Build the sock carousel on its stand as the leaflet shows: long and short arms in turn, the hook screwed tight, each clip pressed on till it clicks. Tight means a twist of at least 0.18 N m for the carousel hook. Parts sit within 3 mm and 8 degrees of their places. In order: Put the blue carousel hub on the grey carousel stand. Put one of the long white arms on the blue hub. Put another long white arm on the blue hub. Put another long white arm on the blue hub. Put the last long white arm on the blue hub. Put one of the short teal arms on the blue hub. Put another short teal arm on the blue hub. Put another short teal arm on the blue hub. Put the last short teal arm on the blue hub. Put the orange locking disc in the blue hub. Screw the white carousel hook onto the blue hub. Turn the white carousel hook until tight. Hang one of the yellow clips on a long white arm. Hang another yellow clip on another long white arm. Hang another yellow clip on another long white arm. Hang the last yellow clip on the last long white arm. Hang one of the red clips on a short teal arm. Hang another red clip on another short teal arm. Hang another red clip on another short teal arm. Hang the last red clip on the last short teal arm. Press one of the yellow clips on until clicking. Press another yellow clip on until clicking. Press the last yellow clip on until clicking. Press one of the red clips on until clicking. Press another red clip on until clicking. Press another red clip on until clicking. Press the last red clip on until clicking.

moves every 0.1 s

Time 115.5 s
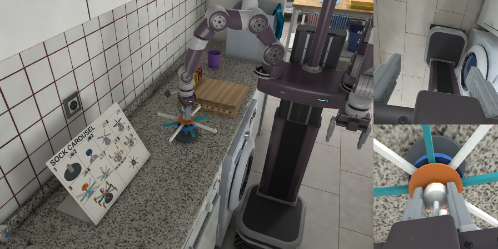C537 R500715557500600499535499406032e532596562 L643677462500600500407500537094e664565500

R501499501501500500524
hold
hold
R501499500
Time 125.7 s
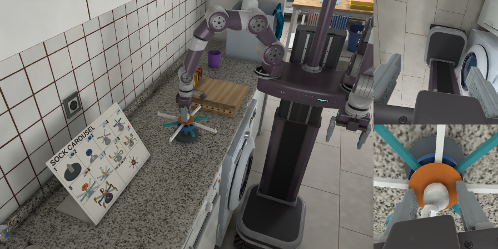C537 R499716557500600501510499599056e532597561 L643677462500600500407500537094e663565500

R502499501500446500500
R501499501500446500500
R501499500500446500500
R501499500500446500500
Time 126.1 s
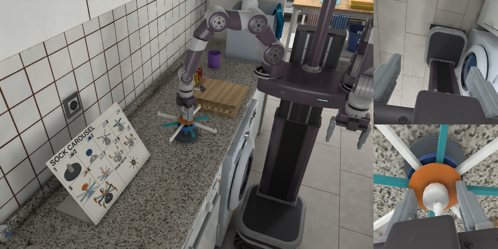C537 R499716557500600501433500575056e532597561 L643677462500600500407500537094e663565500

R502498501500446500500
R502498501500446500500
R501499501500446500500
R501499500500446500500
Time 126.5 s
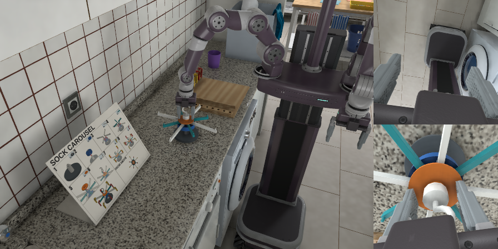C537 R499716558500600501400500501056e532597561 L643677462500600500407500537094e663565500

R501499500500446500500
R502499501500446500500
R502499501500446500500
R502499501500446500500
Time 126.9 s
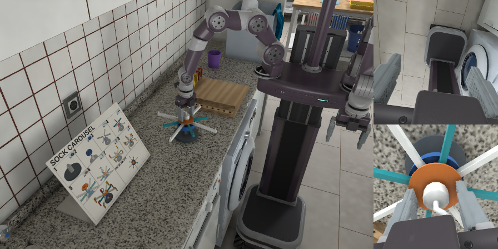C537 R500716558500600501432501426056e531597561 L643677462500600500407500537094e663565500

R502499500500446500500
R501498500500447500500
R501498501500463500500
R502499501499485500500
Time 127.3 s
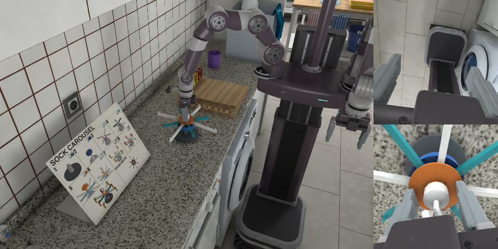C537 R499716558500600501490501400056e531597561 L643677462500600500407500537094e663565500

hold
hold
R501499500500500500460
R501499500500500500460
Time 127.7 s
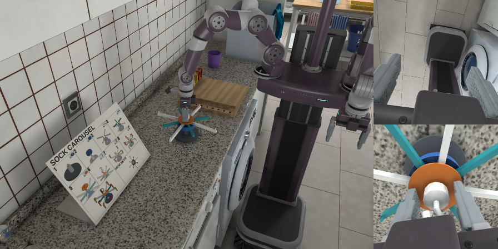C537 R499716557500600500491500400035e531597561 L643677462500600500407500537094e663565500

R502499501500500501460
R502499501500500501490
R502499501500500500490
R502499501500501500490
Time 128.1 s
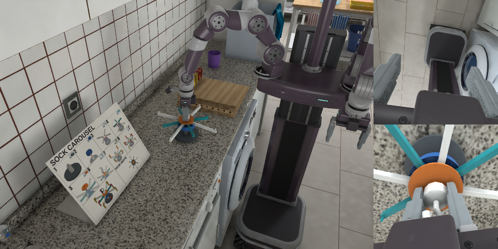C537 R499716557500600500491500400032e531597561 L643677462500600500407500537094e663565500

R502500501
hold
hold
R502500501500515500500
R502500501500536500500
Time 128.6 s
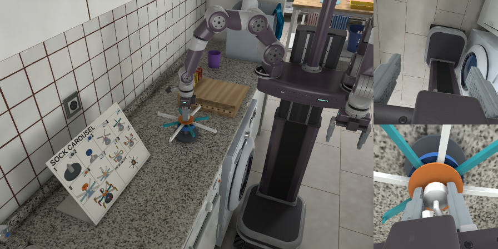C537 R499716557500600500481500402032e531597561 L643677462500600500407500537094e663565500

R502500501500548500500
R502500501500551500500
R501500500500551500500
R501500500500551500500
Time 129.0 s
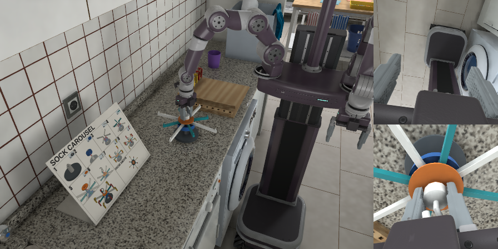C537 R500716558500600500419500441032e531597561 L643677462500600500407500537094e663565500

R501500500500551500500
R501500500500551500500
R501500500500551500500
R501500500500551501500
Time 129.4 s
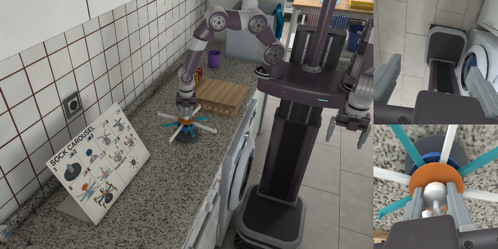C537 R500716558500600500401500514032e531597561 L643677462500600500407500537094e663565500

R501500500500551501500
R501499500500551500500
R500500500500552500500
R500500500500551500500
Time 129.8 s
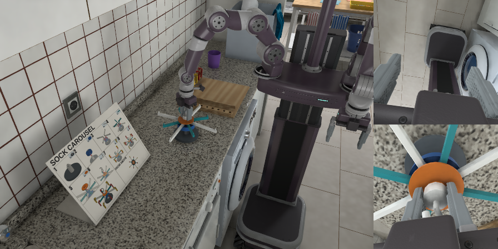C537 R500716557500600500440500580032e531597561 L643677462500600500407500537094e664565500

R500500501500550501500
R500499501500551501500
R500500501500551500500
R500500501500550500500
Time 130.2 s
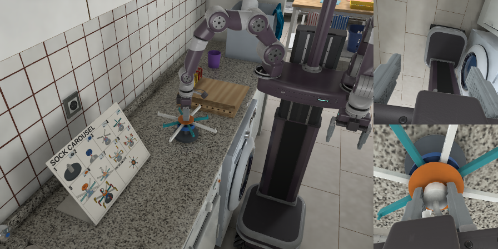C537 R500716557500600500514500599032e531597561 L643677462500600500407500537094e664565500

R500500501500550501500
R500500501501551501500
R500499501501551500500
R501500501500550500500
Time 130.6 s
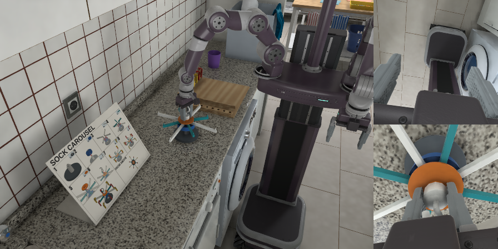C537 R500716557500600501579499561032e531597561 L643677462500600500407500537094e663565500

R501500502500550501500
R501500502500550501500
R501500502500551500500
R501500502500551500500
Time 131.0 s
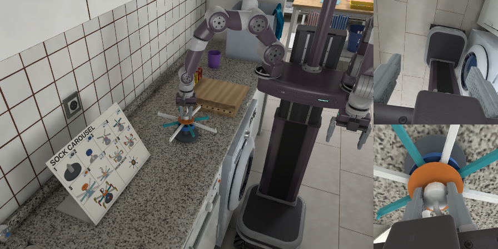C537 R500716557500600500599500488032e532597561 L643677462500600500407500537094e664565500

R501500501500550500500
R501500501501550500500
R501500501501551501500
R502500501500550501500
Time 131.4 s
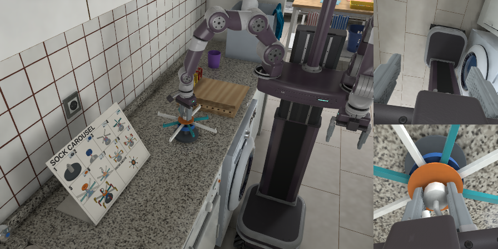C537 R499716557500600501562501422032e532597561 L643677462500600500407500537094e664565501

R502500501500535500500
R502500501500514500500
hold
hold
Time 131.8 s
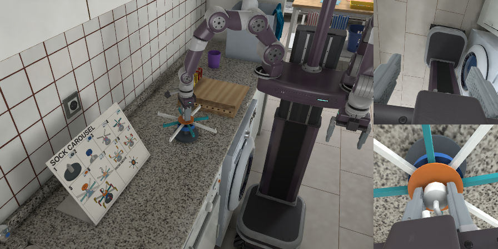C537 R499716557500600500535500406032e532597561 L643677462500600500407500537094e663565500

R502499501500500500524
hold
hold
R501498500
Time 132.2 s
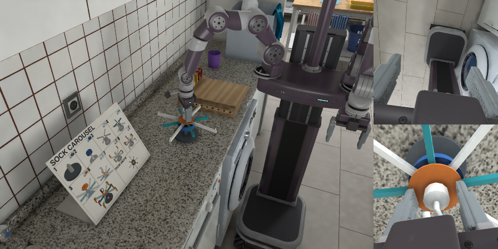C537 R500716557500600501534500406056e532597561 L643677462500600500407500537094e663565500

R501498500500493501500
R501499501500472501500
R502500501500454500500
R502499501500448500500
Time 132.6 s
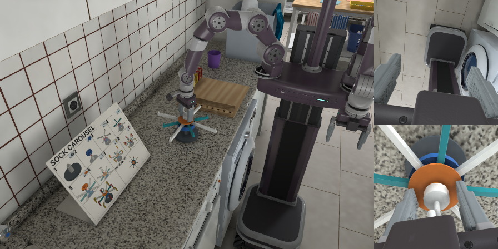C537 R500716557500600501567501426056e532597561 L643677462500600500407500537094e664565500

R501498501500447500500
R501498501500447500500
R502499500500447500500
R502499500500447500500
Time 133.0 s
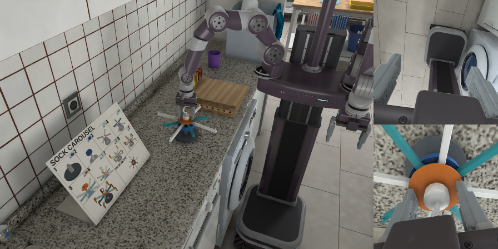C537 R500716558499600500600501499056e532597561 L643677462500600500407500537094e664565500

R501499500500447500500
R501498501500447500500
R502498501500447500500
R502499501500447500500
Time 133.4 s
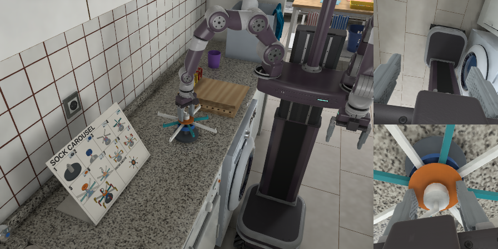C537 R500716557499600500569500572056e532597561 L643677462500600500407500537094e663565500

R501499500500447500500
R501499500500447500500
R502499501500447500500
R502499501501447500500
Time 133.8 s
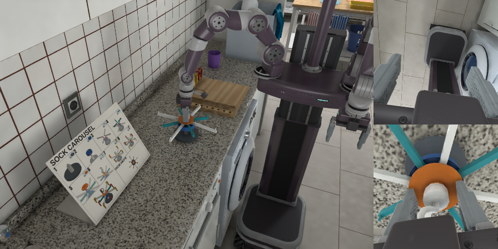C537 R500716557500600500495500600056e532597561 L643677462500600500407500537094e663565500

R501499501501447500500
R501499500500447500500
R502498500500446500500
R502498501500447500500
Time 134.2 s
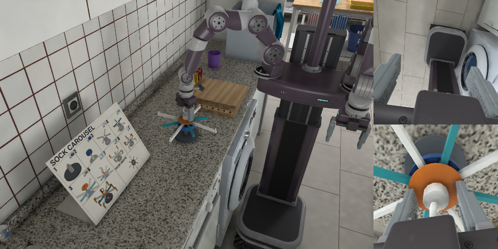C537 R500716557500600500423500564056e532597561 L643677462500600500407500537094e663565500

R501499501500454500500
R501499501500474500500
hold
hold
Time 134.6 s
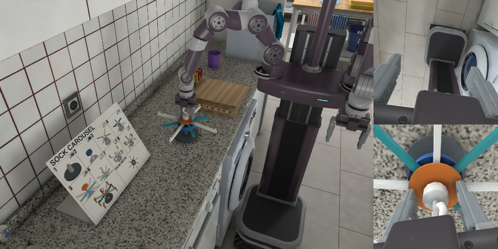C537 R500716558500600500403500525056e532597561 L643677462500600500407500537094e663565500

R502499500500500501460
R502499500500500501460
R501499500500500500460
R501499501500500500490
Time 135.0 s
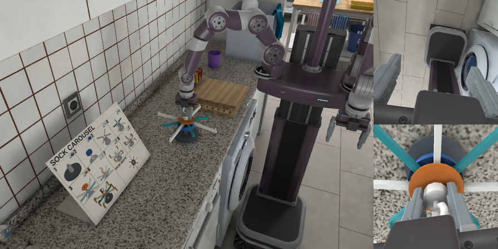C537 R500716557500600500403500525032e532597561 L643677462500600500407500537094e663565500

R501499501500500500490
R501500501500500500490
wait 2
R501500501500501500500
R501501500500517500500
R501500500500538500500
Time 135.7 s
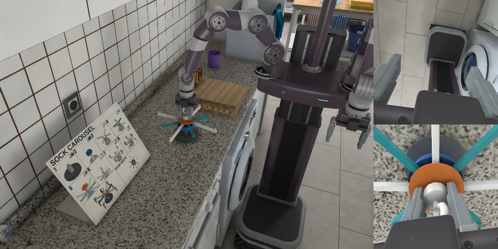C537 R500716557500600500406500535032e532597561 L643677462500600500407500537094e663565500

R501500501500550500500
R501500501500553500500
R501500501500554500500
R501500501500554500500
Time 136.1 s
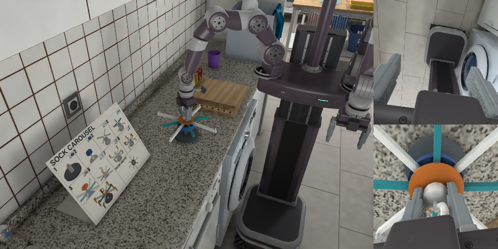C537 R500716557500600501459499591032e532597561 L643677462500600500407500537094e663565500

R501500501499553500500
R501500501500553500500
R501500501500554500500
R501500501500554501500
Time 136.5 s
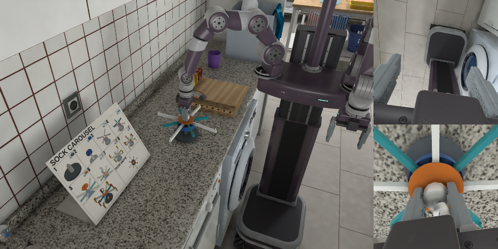C537 R500716557500600500539499592032e531597561 L643677462500600500407500537094e663565500

R501500501500553501500
R501500501500553500500
R501500501500553500500
R501501501500553501500
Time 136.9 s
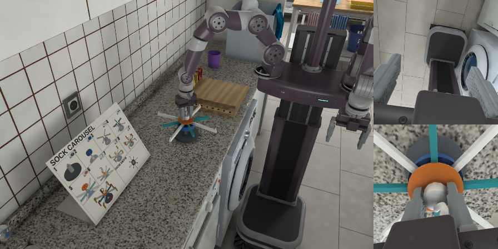C537 R500716557501600500594499534032e531597561 L643677462500600500407500537094e663565500

R501500501500554501500
R501500501500554501500
R501500501500553501500
R501500501500553501500
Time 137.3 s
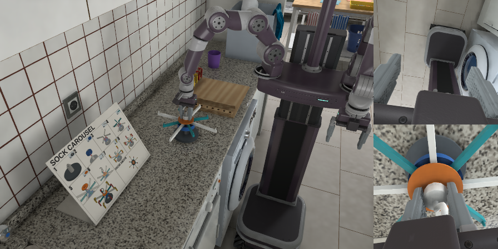C537 R500716557500600500589500455032e532597561 L643677462500600500407500537094e663565500

R501500501500553500500
R501500501500552500500
R501500501500537501500
R501500501501515501500
